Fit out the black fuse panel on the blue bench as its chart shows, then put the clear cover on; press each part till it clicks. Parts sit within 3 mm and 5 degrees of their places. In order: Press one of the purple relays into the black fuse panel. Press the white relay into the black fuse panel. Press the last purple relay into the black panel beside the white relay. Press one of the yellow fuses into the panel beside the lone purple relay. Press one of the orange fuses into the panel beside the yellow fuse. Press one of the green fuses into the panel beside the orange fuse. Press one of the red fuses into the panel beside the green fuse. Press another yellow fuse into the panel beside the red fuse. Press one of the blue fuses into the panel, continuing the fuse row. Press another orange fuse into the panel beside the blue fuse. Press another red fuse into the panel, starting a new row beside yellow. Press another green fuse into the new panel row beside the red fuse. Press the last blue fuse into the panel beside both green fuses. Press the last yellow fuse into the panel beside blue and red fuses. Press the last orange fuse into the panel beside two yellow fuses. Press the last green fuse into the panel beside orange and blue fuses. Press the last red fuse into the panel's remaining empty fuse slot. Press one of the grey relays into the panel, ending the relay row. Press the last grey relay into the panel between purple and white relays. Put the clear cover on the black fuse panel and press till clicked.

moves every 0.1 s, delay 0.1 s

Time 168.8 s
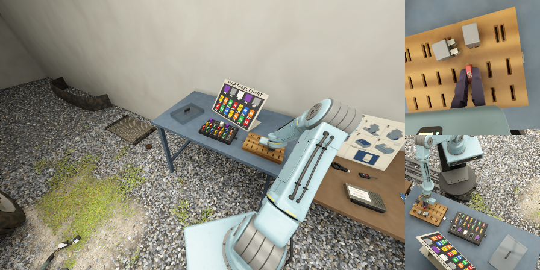C543 R611665401529582549586501449008e590556330 E488543

R499484500
R496476501
R492473503
R483477507
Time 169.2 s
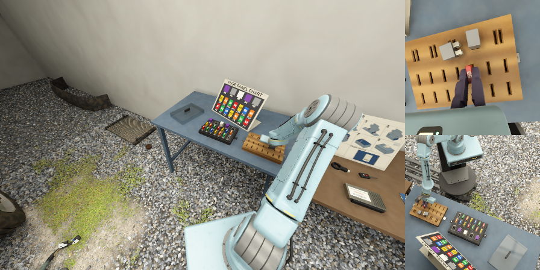C543 R610659402528582550586501449008e585551329 E488543

R474486510
R463494514
R456498516
R451500518
